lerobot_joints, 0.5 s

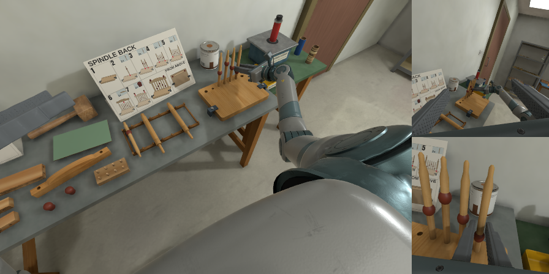R joints 21 29 28 65 -110 53 118, 742 -626 102, 92 15 -35, 17 -99 0, 21. L joints 27 17 3 144 -101 79 21, 477 63 457, 38 -92 -7, -82 -37 44, 128. Torso joints 773. Base. Camera 115 -39 707, 48 -30 -83, -53 -85 0
{"right_j1.pos": 21.4, "right_j2.pos": 29.2, "right_j3.pos": 28.0, "right_j4.pos": 65.2, "right_j5.pos": -110.0, "right_j6.pos": 52.8, "right_j7.pos": 118.2, "right_grip.pos": 16, "left_j1.pos": 26.8, "left_j2.pos": 16.9, "left_j3.pos": 2.7, "left_j4.pos": 143.6, "left_j5.pos": -100.9, "left_j6.pos": 78.9, "left_j7.pos": 20.8, "left_grip.pos": 100, "t1.pos": 773.1, "forward.pos": 0.0, "left.pos": 0.0, "turn_left.pos": 0.0}

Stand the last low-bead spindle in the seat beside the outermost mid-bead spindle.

{"right_j1.pos": 11.9, "right_j2.pos": 29.0, "right_j3.pos": 29.1, "right_j4.pos": 81.8, "right_j5.pos": -110.8, "right_j6.pos": 55.9, "right_j7.pos": 124.0, "right_grip.pos": 16, "left_j1.pos": 26.7, "left_j2.pos": 16.9, "left_j3.pos": 2.7, "left_j4.pos": 143.6, "left_j5.pos": -100.9, "left_j6.pos": 78.9, "left_j7.pos": 20.7, "left_grip.pos": 100, "t1.pos": 773.2, "forward.pos": 0.0, "left.pos": 0.1, "turn_left.pos": 0.0}
